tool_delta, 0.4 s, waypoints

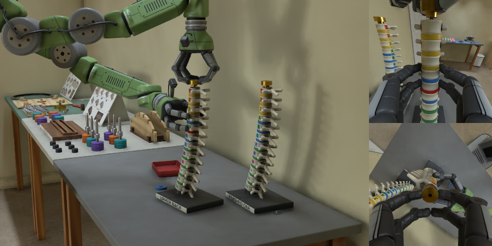R 32 169 1481, 0 100 0, -93 0 38, 23, tips 18 -20 130, 18 19 131, -18 7 127, -18 -8 127. L 19 272 1472, 53 17 -83, -84 0 -54, 29, tips 19 22 146, 18 -23 146, -18 -24 146, -18 23 146. Base. Camera 520, 0 19 98, 100 1 0

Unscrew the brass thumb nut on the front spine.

R507514500500500395486t500503499i500494498m500505502r500495503 L499500500500500500485t500486495i500522492m500523491r500479492 B500500500
